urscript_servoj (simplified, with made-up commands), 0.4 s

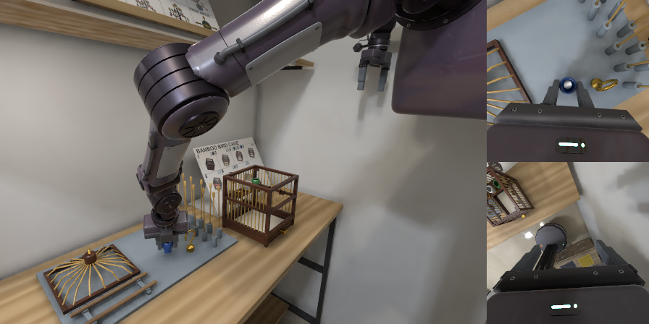R joints -17 139 23 111 -68 42 138, 439 -312 528, 0 0 -100, 0 -100 0, 110. L joints 34 53 -68 60 -28 -6 69, 530 411 52, 40 -9 -91, -22 -98 0, 33. Torso joints 945. Base. Camera -112 544 487, 83 -50 -27, -51 -86 4
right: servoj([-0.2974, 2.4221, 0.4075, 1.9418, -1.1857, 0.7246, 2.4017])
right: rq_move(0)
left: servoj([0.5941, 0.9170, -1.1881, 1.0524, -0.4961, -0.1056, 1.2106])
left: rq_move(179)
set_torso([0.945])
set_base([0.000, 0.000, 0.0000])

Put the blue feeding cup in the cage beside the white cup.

right: servoj([-0.2986, 2.4225, 0.4076, 1.9407, -1.1851, 0.7246, 2.4015])
left: servoj([0.6319, 1.0564, -1.1711, 1.2645, -0.5820, -0.1587, 1.2977])
left: rq_move(192)
set_base([0.000, 0.000, 0.0001])
